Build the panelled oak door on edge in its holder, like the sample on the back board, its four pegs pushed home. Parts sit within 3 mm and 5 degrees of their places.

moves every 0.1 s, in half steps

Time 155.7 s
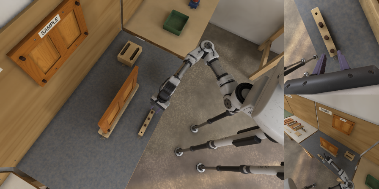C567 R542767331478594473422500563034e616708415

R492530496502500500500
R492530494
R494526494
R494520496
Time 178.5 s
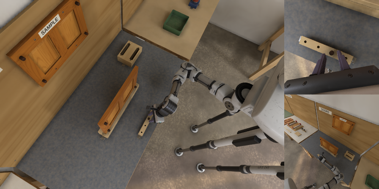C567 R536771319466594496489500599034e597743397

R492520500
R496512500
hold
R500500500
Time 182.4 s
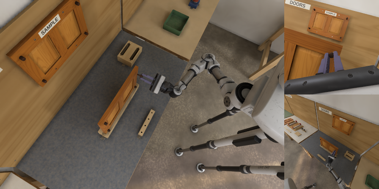C567 R517718369408472529539450577014e635741415

hold
hold
R496500504
R490500508500502500500
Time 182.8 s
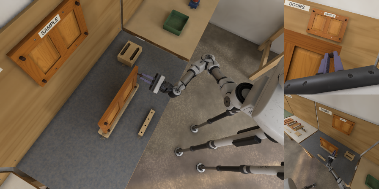C567 R516718370409471529540450577014e635742415

R488500508
R488500506
R488500506
R488500508e494492502
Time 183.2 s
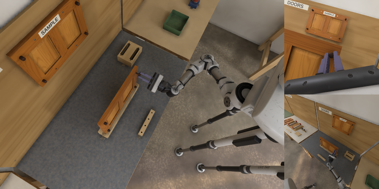C567 R514718371409471530541450576014e634742415

hold
hold
hold
R494500504
R486502508
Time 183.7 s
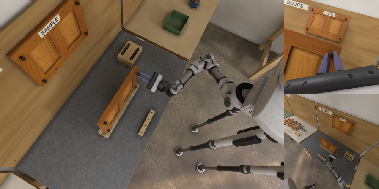C567 R513718372409471530541450576014e633741415

R482502510
R484502508
hold
R496500502
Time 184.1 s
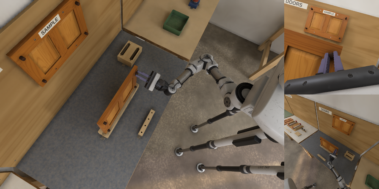C567 R510718373409471530541450576014e632741415

hold
hold
R500500500500500500516
hold
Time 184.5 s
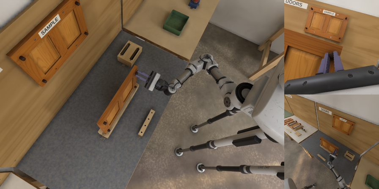C567 R510718373409471530541450577016e632741415

hold
hold
hold
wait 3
R518502490500500500540
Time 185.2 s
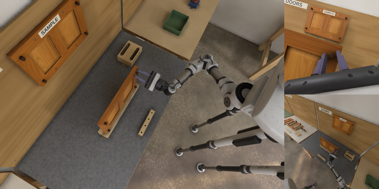C567 R510718373409471530541450577030e632741415

R538506479500500500540e518506502
R559526467500500500540e530518499
R571548464500500500540e540534493
R575564460500500500540e546544489
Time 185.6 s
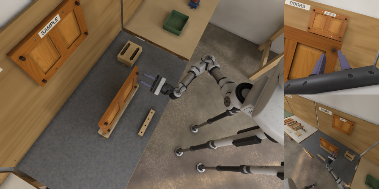C567 R521723368409471530541450577043e638745415

R571566462498500500540e544544487
R559554467500500500540e536534487
R543540477500500500538e526522491
R522522488
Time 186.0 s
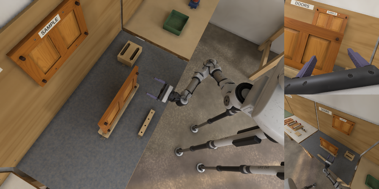C567 R533734361409472530540450577101e646752412

hold
hold
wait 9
R500500498
hold
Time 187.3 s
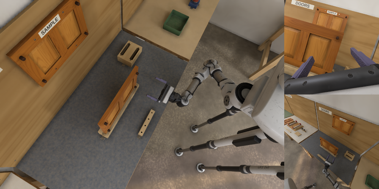C567 R534735361409472530540450577110e646752412

hold
hold
hold
hold
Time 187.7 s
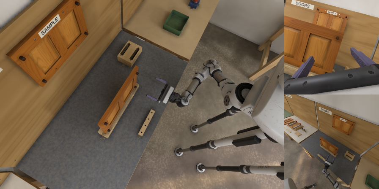C567 R534735360409472530540450577110e646752412

done
